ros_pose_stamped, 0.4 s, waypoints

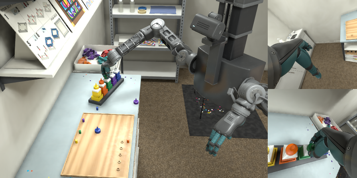R 333 -731 131, 0 1 -100, -4 -100 -1, 26, tips 14 26 124, 24 66 125, 7 67 125, -10 43 56. L 452 339 378, 1 0 -100, -100 0 -1, 96, tips 15 12 123, 21 -106 124, 4 -106 125, -13 -107 122. Base. Camera 1149 761 1103, -49 -69 -54, -81 58 0
right_pose: {position: {x: 0.3326, y: -0.7306, z: 0.1314}, orientation: {x: -1.000, y: 0.021, z: -0.002, w: 0.003}}
right_gripper: {position: 0.0261}
right_thumb: {thumb_x: 0.0137, thumb_y: 0.0257, thumb_z: 0.1239}
right_index: {index_x: 0.0238, index_y: 0.0662, index_z: 0.1251}
right_middle: {middle_x: 0.0066, middle_y: 0.0673, middle_z: 0.1247}
right_ring: {ring_x: -0.0098, ring_y: 0.0429, ring_z: 0.0558}
left_pose: {position: {x: 0.4515, y: 0.3387, z: 0.3780}, orientation: {x: -0.708, y: 0.707, z: -0.002, w: 0.002}}
left_gripper: {position: 0.0960}
left_thumb: {thumb_x: 0.0150, thumb_y: 0.0120, thumb_z: 0.1231}
left_index: {index_x: 0.0211, index_y: -0.1057, index_z: 0.1242}
left_middle: {middle_x: 0.0040, middle_y: -0.1062, middle_z: 0.1253}
left_ring: {ring_x: -0.0126, ring_y: -0.1069, ring_z: 0.1215}
base: {forward: 0.0000, left: 0.0000, turn_left: 0.000}

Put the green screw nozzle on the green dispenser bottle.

right_pose: {position: {x: 0.3319, y: -0.7286, z: 0.1283}, orientation: {x: -0.963, y: 0.269, z: 0.002, w: 0.003}}
right_gripper: {position: 0.0119}
right_thumb: {thumb_x: 0.0187, thumb_y: 0.0457, thumb_z: 0.1179}
right_index: {index_x: 0.0222, index_y: 0.0574, index_z: 0.1230}
right_middle: {middle_x: 0.0059, middle_y: 0.0581, middle_z: 0.1218}
right_ring: {ring_x: -0.0098, ring_y: 0.0421, ring_z: 0.0564}
left_pose: {position: {x: 0.4521, y: 0.3395, z: 0.3785}, orientation: {x: -0.707, y: 0.707, z: 0.000, w: 0.000}}
base: {forward: -0.0005, left: 0.0004, turn_left: 0.000}
